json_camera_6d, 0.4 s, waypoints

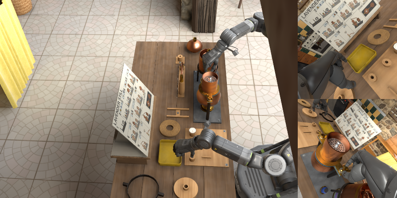R 341 -156 1995, 2 67 74, -91 33 -27, 6, tips 15 33 124, 16 62 125, 7 45 64, -10 43 57, -22 42 52. L 172 270 1764, 4 65 76, 94 24 -25, 49, tips 15 -3 125, 15 -90 125, 6 -44 74, -10 -41 66, -22 -39 59. Base. Camera 1636, -5 -66 -75
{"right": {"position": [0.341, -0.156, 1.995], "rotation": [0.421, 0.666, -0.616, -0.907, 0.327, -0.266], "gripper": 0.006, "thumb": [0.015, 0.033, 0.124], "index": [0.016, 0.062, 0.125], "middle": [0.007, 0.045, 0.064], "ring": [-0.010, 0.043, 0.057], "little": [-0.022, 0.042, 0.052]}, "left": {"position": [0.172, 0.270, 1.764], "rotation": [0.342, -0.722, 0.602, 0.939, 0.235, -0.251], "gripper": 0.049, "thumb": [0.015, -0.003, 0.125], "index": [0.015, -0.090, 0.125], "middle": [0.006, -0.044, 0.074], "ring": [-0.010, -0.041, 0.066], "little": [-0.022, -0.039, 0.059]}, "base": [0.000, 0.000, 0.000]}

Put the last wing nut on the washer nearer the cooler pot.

{"right": {"position": [0.341, -0.154, 1.997], "rotation": [0.419, 0.667, -0.616, -0.908, 0.325, -0.265], "gripper": 0.000, "thumb": [0.016, 0.039, 0.122], "index": [0.017, 0.055, 0.124], "middle": [0.007, 0.045, 0.064], "ring": [-0.010, 0.043, 0.058], "little": [-0.021, 0.041, 0.052]}, "left": {"position": [0.172, 0.269, 1.764], "rotation": [0.342, -0.723, 0.601, 0.939, 0.236, -0.250], "gripper": 0.049, "thumb": [0.015, -0.003, 0.125], "index": [0.014, -0.090, 0.125], "middle": [0.006, -0.044, 0.073], "ring": [-0.010, -0.041, 0.066], "little": [-0.022, -0.039, 0.059]}, "base": [0.000, 0.000, 0.000]}
